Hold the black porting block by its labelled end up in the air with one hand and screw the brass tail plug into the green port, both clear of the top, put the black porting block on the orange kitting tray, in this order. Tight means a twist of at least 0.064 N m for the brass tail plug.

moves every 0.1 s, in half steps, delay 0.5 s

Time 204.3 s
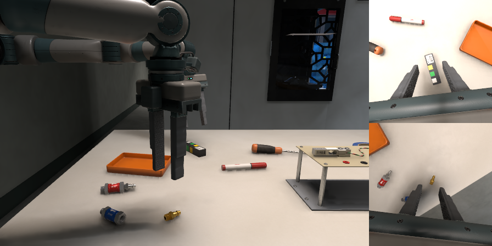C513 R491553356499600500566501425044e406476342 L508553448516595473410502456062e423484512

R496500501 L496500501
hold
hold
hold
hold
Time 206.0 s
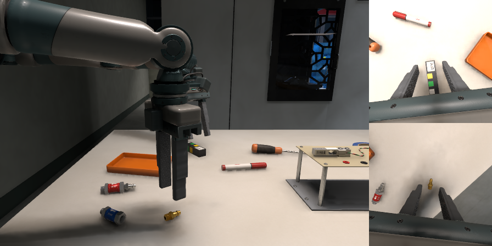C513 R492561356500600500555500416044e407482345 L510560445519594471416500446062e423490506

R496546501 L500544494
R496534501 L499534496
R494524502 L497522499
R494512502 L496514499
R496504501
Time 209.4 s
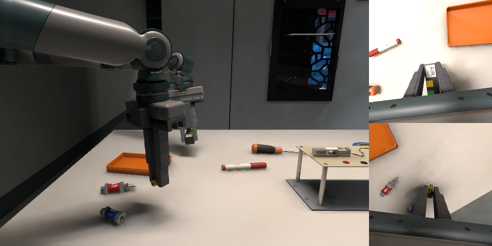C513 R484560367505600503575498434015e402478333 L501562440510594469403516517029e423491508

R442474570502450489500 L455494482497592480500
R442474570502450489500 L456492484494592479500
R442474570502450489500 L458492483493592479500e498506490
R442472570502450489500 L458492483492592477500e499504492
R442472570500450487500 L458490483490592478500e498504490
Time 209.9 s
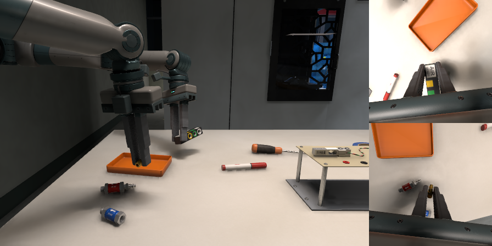C513 R472555381510599508593494465015e397474326 L493561436501594467438526574029e423492509

R442474570500450487500 L456490484487592477500e501510491
R442474570499452485500 L456490484487592477500e500512489
R442474570499452485500 L458492483486592478500e499512485
R442474570496452484500 L457492481483592476500e500512487
R444474569496452484500 L457492481481590477500e500514487
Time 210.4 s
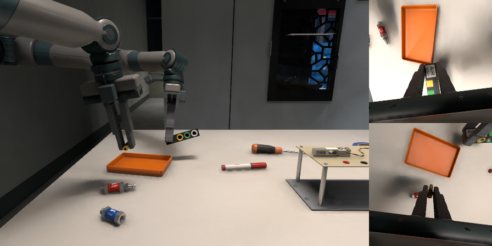C513 R461550395515598513599485501015e395471323 L484560432492594465501535594029e423493509

R445476566496452484500 L456492484479590478500e497512492
R448476563497454486500 L456492484479590476500
R456482556498458488500 L458490483477590477500
R469488543498466488500 L458490483477588477500
R486498526499474492500 L458490483474588475500
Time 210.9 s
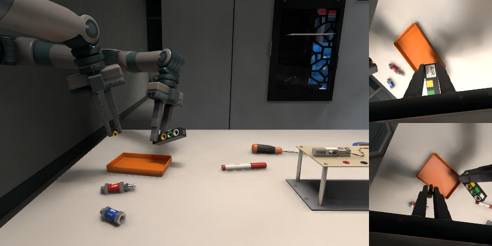C513 R449545410520596518590475535015e395468324 L476559429484592465564537567029e422495509

R500506511500482494500 L458492483472588476500
R511510500 L458492483470586477500e500514487
R516512492 L460492483469584479500e497512486
R516512490 L463492486472574480500e500508487
R512508491 L468492488477562483500
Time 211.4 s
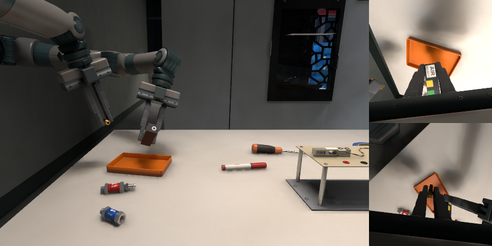C513 R440541422523595523572468562015e397465327 L467557425475590464595529508029e422498508

R505504496 L476494492483542489500
R502500499 L486494497491526493500
L491496499495512498500
hold
hold
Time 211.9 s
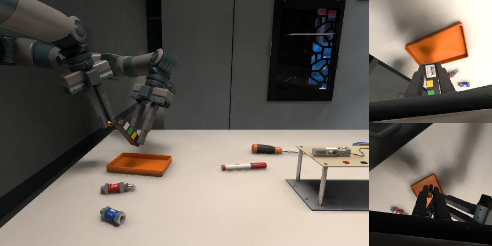C513 R442543422523594525566466567015e397467327 L459556421467587463584509446029e422501507

hold
hold
hold
R498498501 L501496502
R500500500
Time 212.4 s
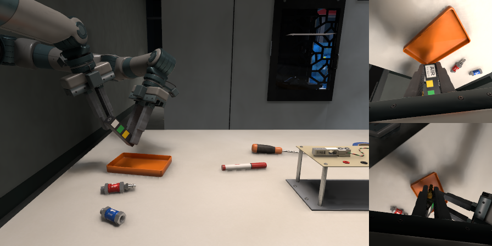C513 R443544422524594525566466567015e397468327 L457556420465586464572500430029e422501507

L500496500
hold
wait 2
R499498498
R502498495503498501500
R507498491
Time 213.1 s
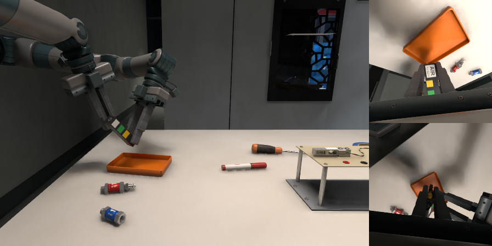C513 R443544422524594525566466567015e397468327 L457556420465586464572500430029e422501506

R509498490503498503500
R509498490
R508498493
hold
R503498497
hold
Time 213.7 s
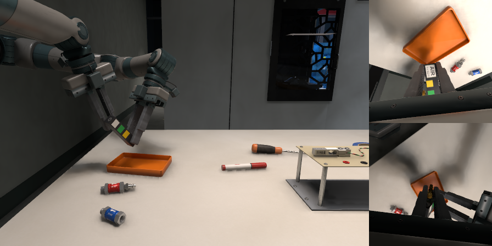C513 R444544420523594526566466567015e396469326 L457556420465586464572500430029e422501506

hold
hold
R500498500507502491500
R500498500517502481500
R500498500527502473500
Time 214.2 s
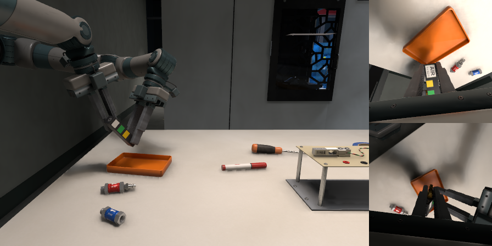C513 R446544419522594526566466567015e396469325 L457556420465586464572500430029e422501506

R499496498532500470500
R500496500533500467500e452554437
R500496500533500467500
R499496503533500467500
R499496503533500467500
R499496503533500467500
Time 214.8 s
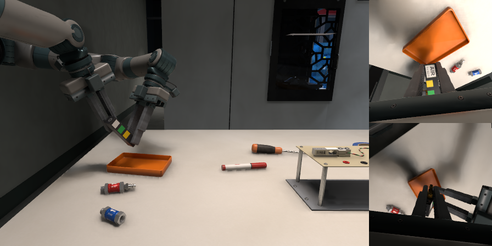C513 R446545419529590534563456564015e392473319 L457556420465586464572500430029e422501506

R498496501532500470500
R498496501525500476500
R496496501515500484500
R495498504507500491500
R492498507 L498496505
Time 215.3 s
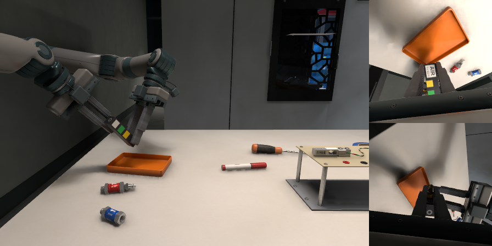C513 R446544419548569553548428550015e381486306 L457556420466587464572500431030e422501506

R492498507
hold
hold
hold
R493498505500498500515
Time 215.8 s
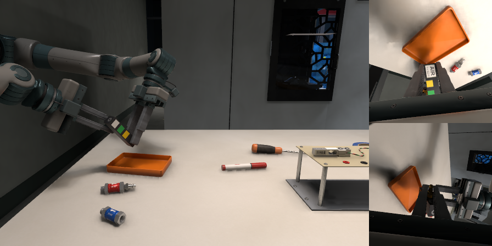C513 R446544419558551563536414536015e372501300 L457556419465587464572500430029e422501506

hold
hold
R496498501500500500500
R491496503
R477494508
R464490513 L495496504501496502500
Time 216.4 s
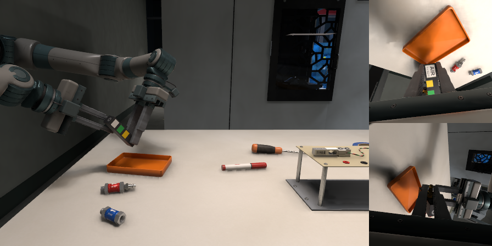C513 R446544420559550563535413536019e372502300 L457556420465586464571500430029e422502506

R456486514496500501500 L493498509505490509500
R462482507492500503500e507480502 L486498514511478519500
R475480501489498506500e513454502 L476500521520462531500
R487480492486494509500e512440498 L465500527528446543500
R496480484484488510500e510426498 L456496531536434553500
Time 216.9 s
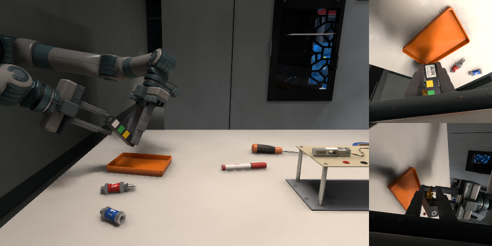C513 R444543420559550564535413536030e372502300 L457556420465586464572500430029e422501506

R501478480485482512500e504414494 L451490528541426560500
R504478475484476514500 L445484524545420565500
R507476472484472514500 L442478517545416567500
R512476468482470515500 L441474508545416567500
R516474469479468512500 L445468501543420565500
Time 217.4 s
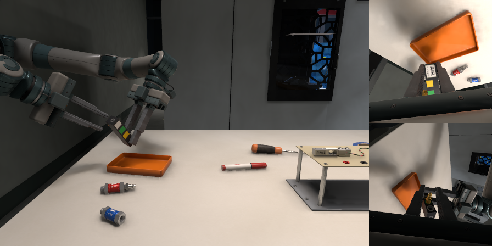C513 R438541421556555562537416541030e373497299 L454556422459584465582518446029e421502507

R519476470477468506500 L451464494539424562500e495508540
R521484475479470501500e518468521 L460464489536430557500e496502537
R522494486485472499500 L468468488533438550500
R523508500489478498500 L477474489524454536500
R521526516492488496500 L487484494514474521500
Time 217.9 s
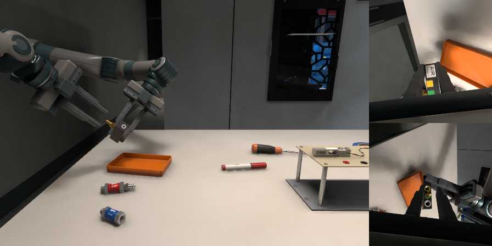C513 R439537415541567563536425556030e373478299 L443554426444573461577563508029e420504513

R516536526494496496500 L493492498
R512534528
R507526521
R503516514
hold
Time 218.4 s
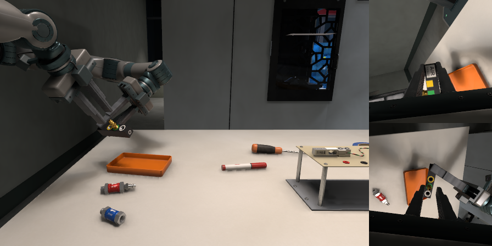C513 R444534410526575560524434572030e376471302 L435548424439562450532577555029e419504522

hold
hold
R499500503496494495500
R501500502494488489470
R501500502494488489500
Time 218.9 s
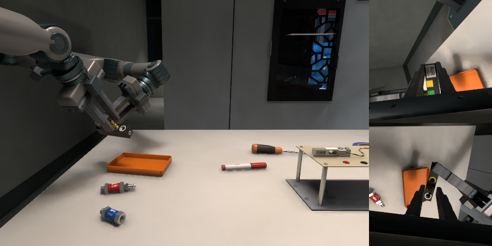C513 R447541414526576559522436574030e381474306 L435547424439561449527576559029e419504523

hold
hold
R499498503501506504500
R499500503511534526500e503494503
R499500503525568551500
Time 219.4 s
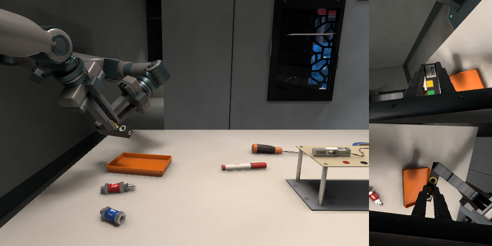C513 R448541415527577558517437576013e382474307 L435547424439561449527576559029e419504523

R499500503532594571500
R499498503537604578500e505486507
R499498503537608580500
R499498503538608582500
R499498503538608582500e505484507
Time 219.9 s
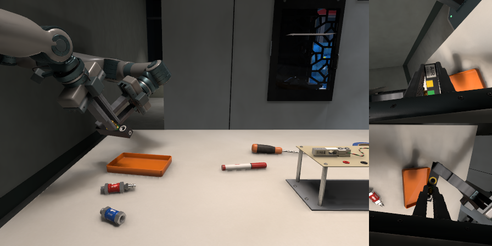C513 R448542415527577558526436572013e382474307 L435547424439561449527576559029e419504523

R499500503538608582500
R499500503537608580500
R498500501536608583500e506480511
R498498501536608583500
R499498503536608583500
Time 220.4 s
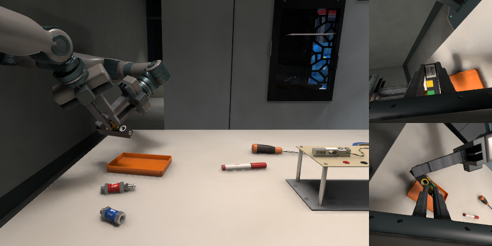C513 R448541415526577559592461509013e382470308 L435547424439561449527576559029e419504523

R499498503535608581500
R497498503537608580500e508474516
R497498503537608580500
R497500503538608582500
R497500503536608583500e507462521
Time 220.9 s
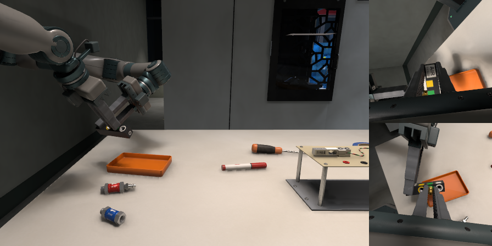C513 R448542415526577559574523436013e382466309 L435547424439561449526576559029e419504522

R499500503536608583500
R499498503536608583500
R499498503536608583500
R497498503538608582500
R497498503534602577500
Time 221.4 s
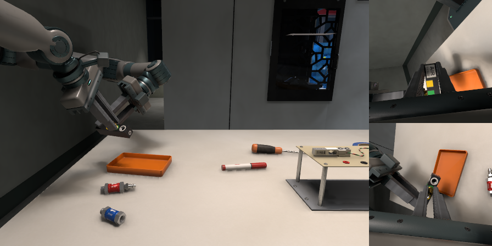C513 R448542415527576559486563424013e383460311 L435547424439561449527576559029e419504523

R499498503524574555500
R499498503513540529500
hold
hold
hold
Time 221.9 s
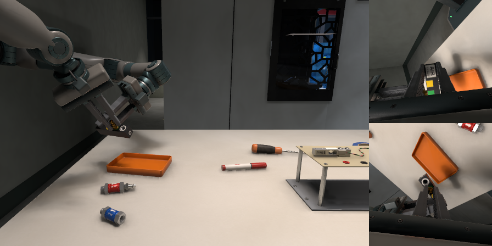C513 R448542415526576559411543484013e383450316 L435547424439561449527576559029e419504523

hold
R497498503499500498510
hold
hold
hold
R498498501493482488500
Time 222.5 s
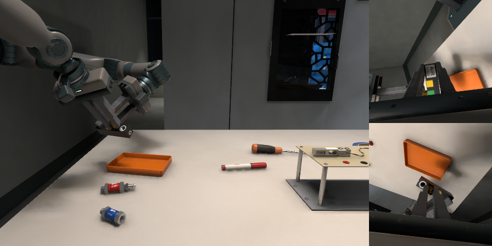C513 R448542415526577559404526510013e384445319 L435547424439561449527576559029e419504523

R498498501482450462500
R498500501472420440500
R498498501467402425500
R498498501465398421500
R498498501465396419500e501552478
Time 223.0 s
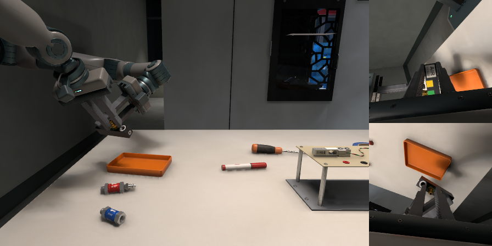C513 R448542415527577558404526510023e384445319 L435547424439561449527576559029e419504522

R496498501465396419500
R497498503463396420500
R496498501463396422500
R499498503465396421500
R498498501465396421500e500538489
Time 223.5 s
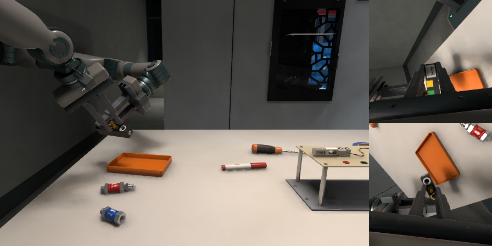C513 R448542415526577558430557457023e383453314 L435547424439561449527576559029e419504523

R496498501465396419500
R496498501465396419500
R497498503463396420500
R499498503463396422500e503526497
R499498503463396422500
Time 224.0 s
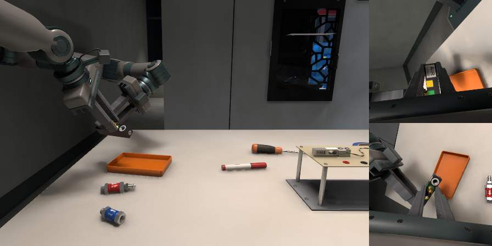C513 R448542415526577558517556419023e383462311 L435547424439561449527576559029e419504523

R498498501465396421500
R496498501465396419500e502520499
R496498501465396419500
R497498503463396420500
R497498503463396420500
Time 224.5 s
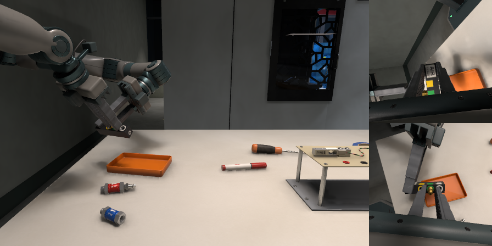C513 R448542415527577558588505453023e382467309 L435547424439561449527576559029e419504523

R498498501463396420500
R498498501463396422500e502514499
R496498501463396422500
R497498503463396420500
R497498503463396420500
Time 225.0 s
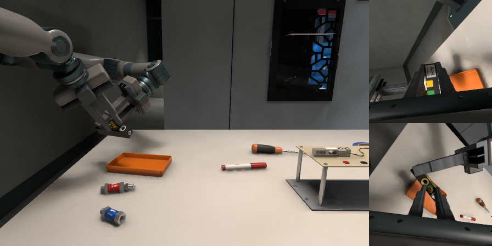C513 R448542415527576559581449529023e382471307 L435547424439561449527576559029e419504523

R499498503469408431500
R498498501477432449500e503506503
R498498501485460469500
R498498501492480484500
hold
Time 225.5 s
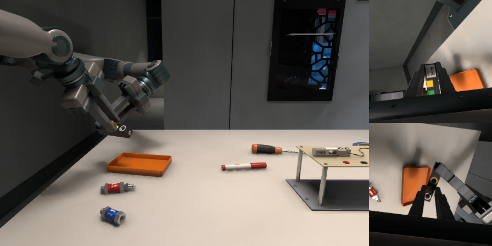C513 R448542415527577558501439579023e382474307 L435547424439561449527576559029e419504523

R497498503499498498500
R496498501500500500477
hold
hold
hold
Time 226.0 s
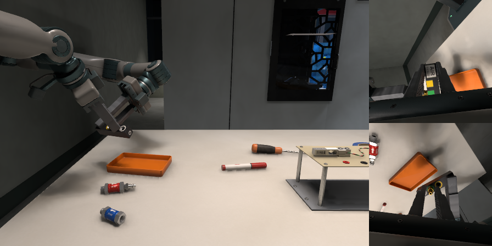C513 R448542415527577558446462575023e382475307 L435547424439561449527576559029e419505523

R499498503507520514500
R499498503519552540500
R499498503529582562500
R498498501533598575500
R496498501537604578500e504490505
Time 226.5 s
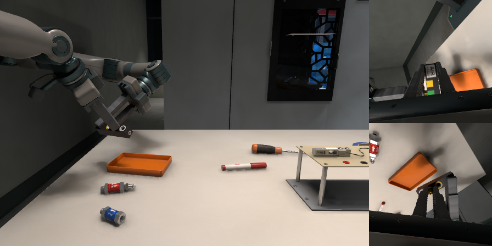C513 R448542415527577558445462575013e382475307 L435547424439561449527576559029e419505522

R496498501537606580500
R497498503537606580500
R497498503538606582500e505484507
R499496503538606582500
R499496503538606582500
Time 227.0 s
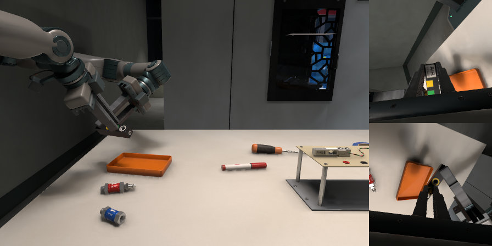C513 R448542415527577558499440580013e382475307 L435547424439561449527576559029e419505523

R498496501535606581500
R496498501537606580500
R496498501537608580500e505486509
R498498501537608580500
R499498503535606581500e506476511
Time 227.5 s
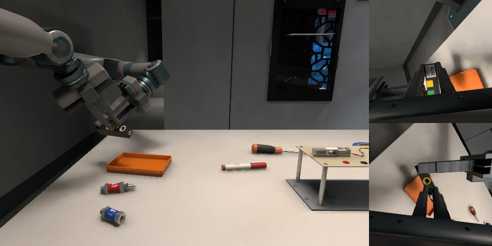C513 R448542415526577559581449530013e382472308 L435547424439561449527576559029e419504523

R499498503537606580500
R499498503537606580500
R499498503537608580500e507474514
R498498501535606581500
R498496501535606581500
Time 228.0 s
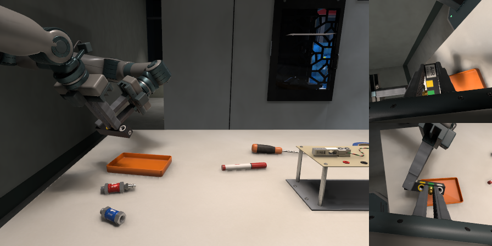C513 R448542415527577558588506452013e382468308 L435547424439561449527576559029e419504523

R498498501535606581500e507466519
R498498501537608580500
R498498501537608580500
R499496503535608581500
R498496501536606583500
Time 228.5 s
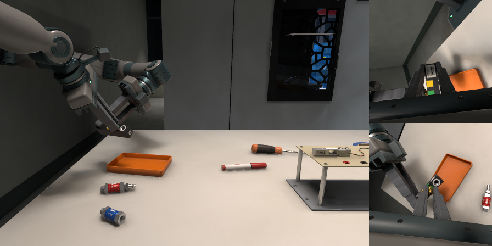C513 R448542415527577559513557419013e383463310 L435547424439561449527576559029e419504523

R499498503536606583500e510452533
R498498501531588568500
R498498501519556540500
hold
hold
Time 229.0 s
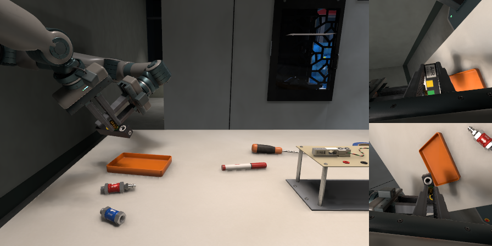C513 R448542415527577558426555461013e383454314 L435547424439561449527576559029e419504522

hold
R498498501500500500500
hold
hold
R498498501500500500510
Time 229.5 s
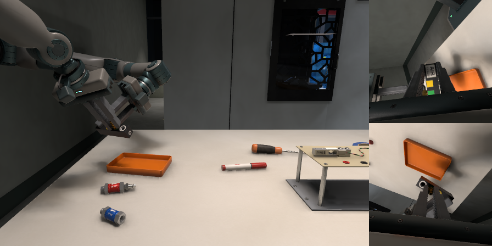C513 R448542415527576559404526510013e384446319 L435547424439561449527576559029e419504522

hold
hold
hold
R497498503496494495500
R497498503487466475500
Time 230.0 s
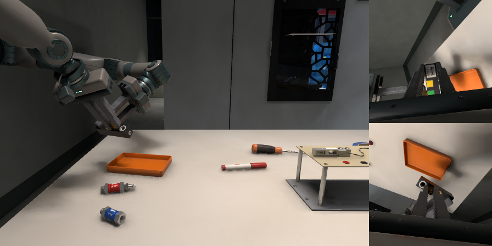C513 R448542415527576559404526510013e384446319 L435547424439561449527576559029e419504522

R497498503475434449500
R496498501469410431500
R497498499466400423500
R497498499465398421500
R498498501465396421500
R497498503465396419500
